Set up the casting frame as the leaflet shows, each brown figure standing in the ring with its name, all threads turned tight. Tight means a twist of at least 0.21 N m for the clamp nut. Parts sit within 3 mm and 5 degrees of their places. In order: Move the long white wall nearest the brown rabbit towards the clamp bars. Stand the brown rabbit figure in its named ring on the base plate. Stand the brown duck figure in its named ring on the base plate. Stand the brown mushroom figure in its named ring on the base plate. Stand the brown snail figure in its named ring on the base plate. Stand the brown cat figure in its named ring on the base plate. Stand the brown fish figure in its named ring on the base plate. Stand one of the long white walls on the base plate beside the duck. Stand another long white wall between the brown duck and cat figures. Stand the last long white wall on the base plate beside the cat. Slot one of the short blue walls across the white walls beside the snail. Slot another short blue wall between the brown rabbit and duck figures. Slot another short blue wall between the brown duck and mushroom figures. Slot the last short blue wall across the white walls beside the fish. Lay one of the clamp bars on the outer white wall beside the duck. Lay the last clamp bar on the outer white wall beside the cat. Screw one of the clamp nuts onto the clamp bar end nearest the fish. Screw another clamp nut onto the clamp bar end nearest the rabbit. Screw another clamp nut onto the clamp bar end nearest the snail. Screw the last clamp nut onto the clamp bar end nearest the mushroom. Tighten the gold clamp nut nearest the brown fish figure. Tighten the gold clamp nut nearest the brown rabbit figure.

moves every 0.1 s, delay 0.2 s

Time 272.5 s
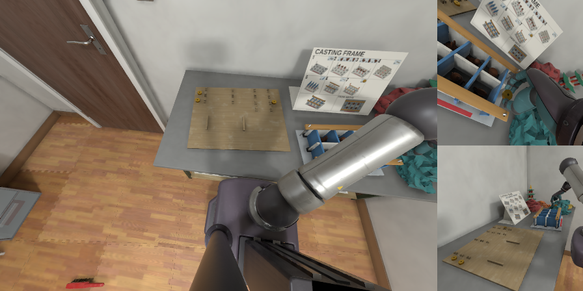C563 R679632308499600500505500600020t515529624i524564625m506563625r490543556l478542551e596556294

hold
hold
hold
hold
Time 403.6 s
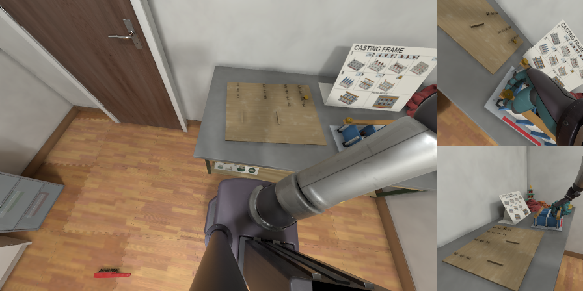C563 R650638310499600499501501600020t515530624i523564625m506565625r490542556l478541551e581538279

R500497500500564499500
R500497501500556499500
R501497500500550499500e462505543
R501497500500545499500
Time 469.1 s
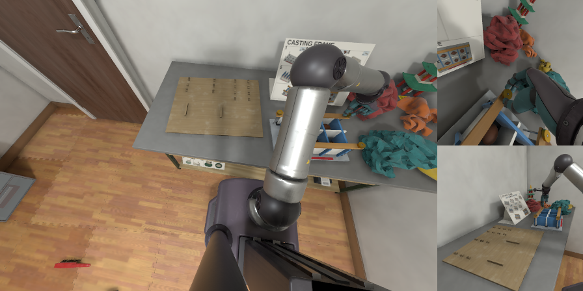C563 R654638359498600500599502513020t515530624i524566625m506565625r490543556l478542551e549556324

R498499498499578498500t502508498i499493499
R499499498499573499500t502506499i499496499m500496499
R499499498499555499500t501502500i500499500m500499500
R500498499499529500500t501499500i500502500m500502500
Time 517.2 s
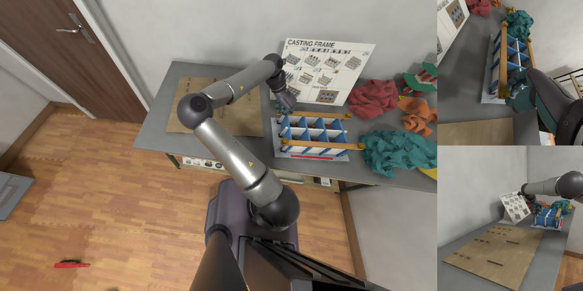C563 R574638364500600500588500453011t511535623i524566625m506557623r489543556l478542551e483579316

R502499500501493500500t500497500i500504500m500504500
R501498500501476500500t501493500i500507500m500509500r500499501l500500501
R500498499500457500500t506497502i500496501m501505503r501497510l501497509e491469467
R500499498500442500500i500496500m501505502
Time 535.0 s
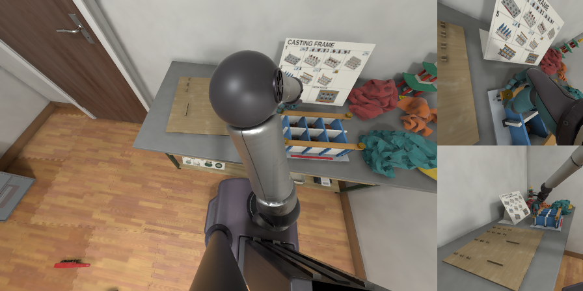C563 R575638366500600500572500569023t515528625i524566626m506566626r490540566l479539560e507537290

Rt503527490i498486495m499486494
Rr500500497l501501497
Ri498486496r500500497l501501497
hold
Rr500500497l500500498
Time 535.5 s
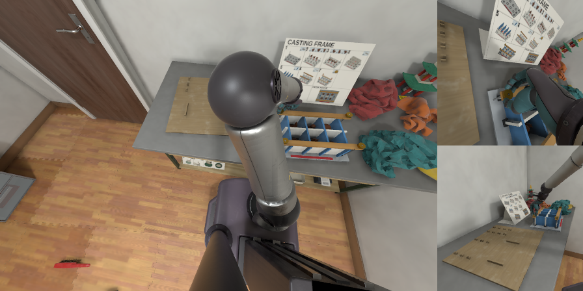C563 R574638366500600500572500569019t514531624i524564625m506565625r490540563l479539556e507538290

R501499499500503500500i497486495r500501497l500500498
R501499499500509500500
R501499499500515500500t504525491m500488495r500501497l500501498
R501499499500519500500
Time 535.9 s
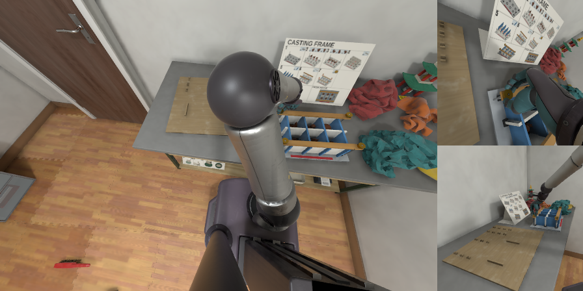C563 R574638366500600500573500568019t514531624i524564626m506565625r490540559l479540554e507538290

R501499499500521500500
R501499499500522500500t507525491r500501499l500501499
R501499498500520500500
R501499498500516500500
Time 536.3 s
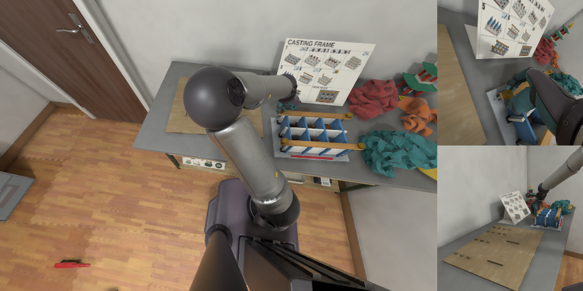C563 R575638366500600500585500553019t511531624i524563625m507566625r490541557l478541552e497545294

R502499497500512500500t508525490i498488496m499486494r499501499
R502499497500510500500e486519508
R502499496500509500500
R502499496500508500500
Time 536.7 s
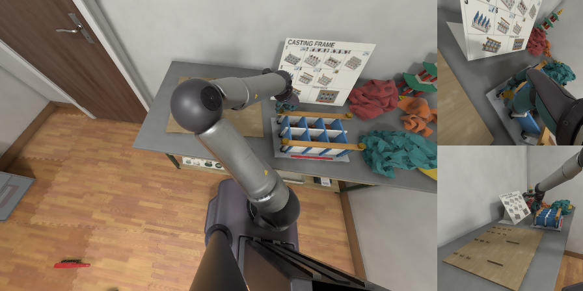C563 R574638366500600500593500538017t514532624i524562625m507567625r490542556l478541551e489554298

R502499496500508500500
R501499499500500500500t506523491m498484494r500501500
hold
hold
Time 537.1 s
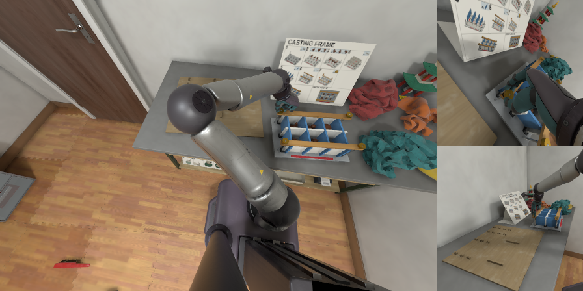C564 R574638366500600501595500530017t514533623i524562625m507567625r489542556l478542551e485558299

hold
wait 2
R502499497500503500500
R503499496500505500500
R503499496500507500500
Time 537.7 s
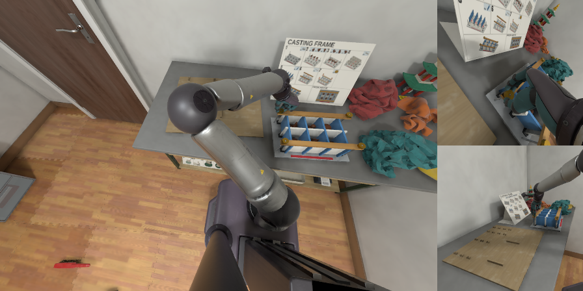C563 R574638367500600501594500533017t514532623i524562625m506567625r490543556l478542551e486558299

R504499495499508500500
R505499494499509500500
R505499494499509500500t508523491i498490497m499483493
hold
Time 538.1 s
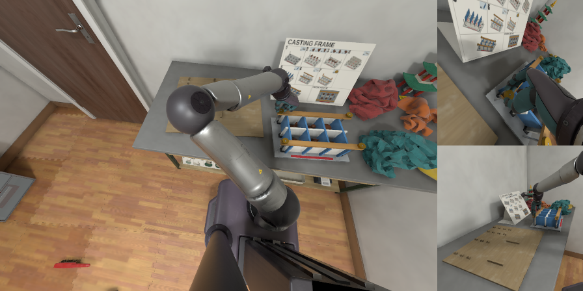C563 R574638366500600501596500528017t513532623i524561625m506567626r490543556l478542551e484560300

hold
hold
hold
R501499499500500500500
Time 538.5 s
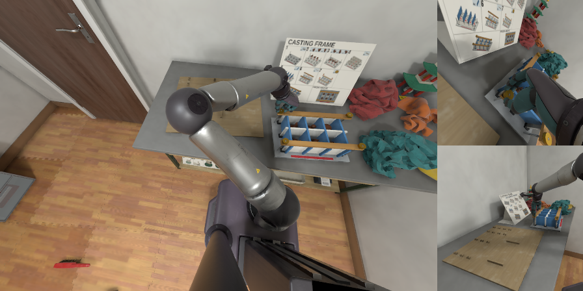C564 R575638366500600500598500522017t514532623i524561625m506567625r490543556l478542551e483562301

hold
hold
hold
R501500499500500500500
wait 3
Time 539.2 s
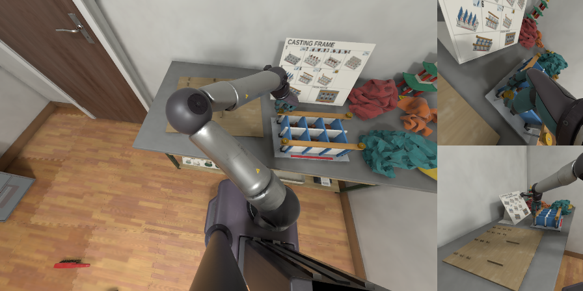C563 R574638367500600501597499522017t514532623i524561625m506567625r490543556l478542551e483562302

R501499499500500500500
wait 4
R503499496t505514496i499495499m500491497
R504499494500500501500t500501500i500499500m500499500
R504499493500499501500t500498500i500502500m500502500
R504499494499498501500t500497500i500504500m500504500
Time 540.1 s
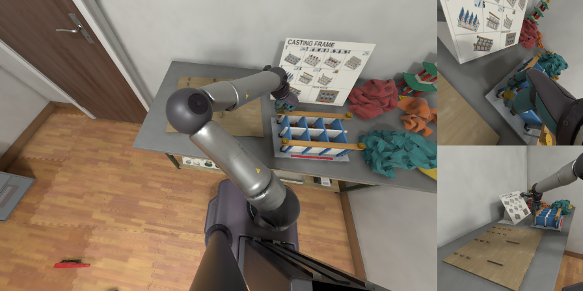C563 R574638367501600501597499523018t514531624i524561625m506567626r490543556l478542551e483562302

Rt500492500i500509500m500508500r500499502l500499501
Rt500492500i499510500m500505500r500498503
Rt501493500i499509499m500501499r501497505l501498505
Rt501498500i500503499r500499506l501499503
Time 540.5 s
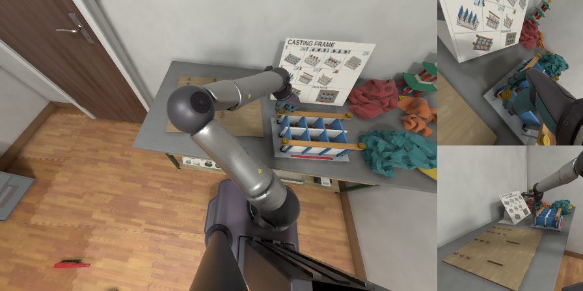C563 R575638365500600500597500525030t514525624i524568626m506573626r490542557l478541552e484560301

Ri500499500m500499500r500500504
Rr500501503l500500502
R501498499r500500502
R501494499r500500502
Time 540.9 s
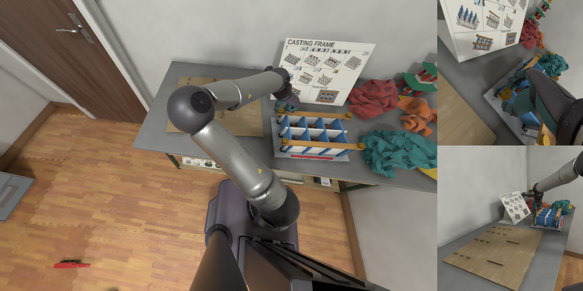C563 R575638365500600500597500525037t515521624i524573625m506573625r490541563l479540555e484560301

R500488498l500500502
R499474495501498500500r500499501
R498459491501494500500t500494500i500507500m500506500r500499501
R496447481500488500500t500488500i500512500m500512500l501500501
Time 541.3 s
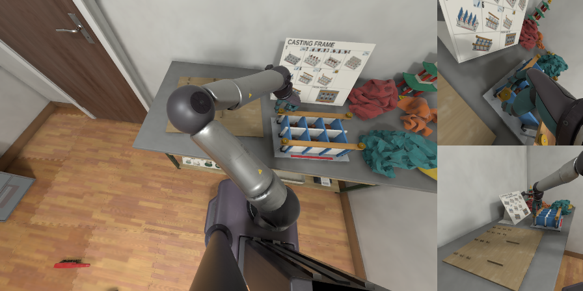C563 R575636365500600500597500525036t515521624i524572625m506573625r490541565l478539558e484560301

R493442471500481500500l501500501
R490446461500475500500e515457425
R488455455500472500500e519460417
R489472456500473500500
